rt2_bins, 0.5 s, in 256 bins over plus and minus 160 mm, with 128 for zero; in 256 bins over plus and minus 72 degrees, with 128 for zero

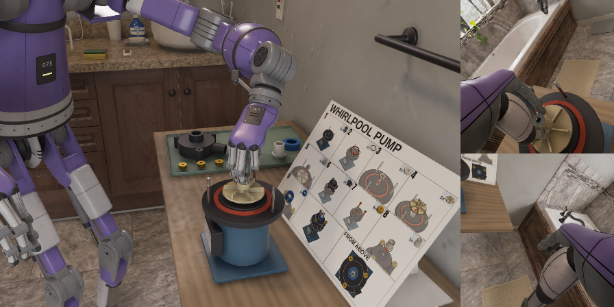R 391 -345 222, 0 0 -100, 100 0 0, 96, tips 15 -12 123, 21 106 124, 4 106 125, -13 107 122. L 576 25 200, 0 0 -100, -12 99 0, 15, tips 16 -30 124, 24 -60 125, 6 -61 125, -10 -43 56. Base. Camera 921 -576 596, -47 76 -45, 85 53 1

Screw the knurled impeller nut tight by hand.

0 128 128 128 128 128 128 0 128 128 128 128 128 128 128 128 128 128 128 128 128 128 128 128 128 182 196 129 137 129 128 122 129 128 122 129 128 130 129 128 128 128
